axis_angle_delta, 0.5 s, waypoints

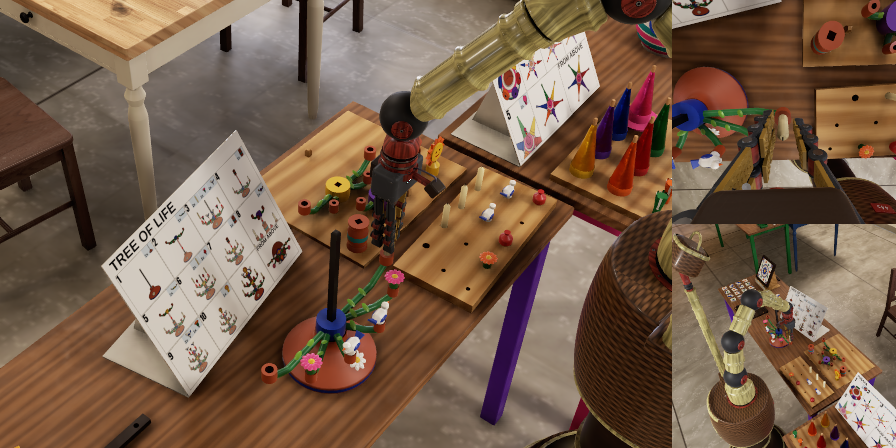R 489 327 182, 1 0 -100, 15 -99 0, 25. Base. Camera -285 1311 1387, 49 -53 -69, -71 -71 4

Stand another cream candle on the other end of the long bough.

position: 0.2 -2.0 6.4; rotation: 0.94 0.35 0.03 0.5; gripper: 3.1
base: 0.0 0.0 0.0
